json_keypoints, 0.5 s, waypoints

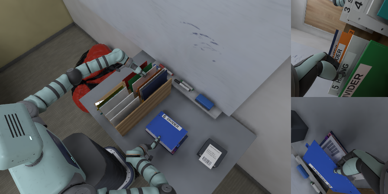R 482 -200 833, 100 8 3, 4 -12 -99, 0, tips 13 36 105, 17 44 105, 5 44 106. L 683 135 928, 40 -31 -86, 1 94 -34, 0, tips 12 -34 104, 17 -45 105, 3 -48 106. Base. Camera 308 -381 1872, 26 37 -89, 73 -68 -8
{"right": {"points": [362.4, -209.6, 829.5, 481.5, -198.3, 842.9, 482.3, -200.7, 823.1], "thumb": [12.7, 35.9, 104.9], "index": [17.3, 44.3, 104.7], "middle": [5.1, 44.2, 105.5]}, "left": {"points": [635.2, 172.6, 1031.1, 683.3, 144.2, 924.4, 683.2, 125.4, 931.2], "thumb": [11.8, -34.3, 104.3], "index": [17.3, -45.3, 105.3], "middle": [3.1, -47.9, 105.5]}, "base": [0.0, 0.0, 0.000]}

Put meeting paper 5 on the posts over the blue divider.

{"right": {"points": [361.8, -211.6, 827.7, 480.6, -199.1, 843.0, 481.6, -200.9, 823.1], "thumb": [16.2, 68.0, 86.8], "index": [16.3, 26.3, 94.9], "middle": [4.1, 31.4, 98.5]}, "left": {"points": [634.7, 145.6, 1089.2, 683.1, 142.2, 979.0, 683.0, 122.4, 981.4], "thumb": [15.0, -51.9, 97.1], "index": [16.7, -35.1, 101.1], "middle": [3.6, -40.7, 102.3]}}
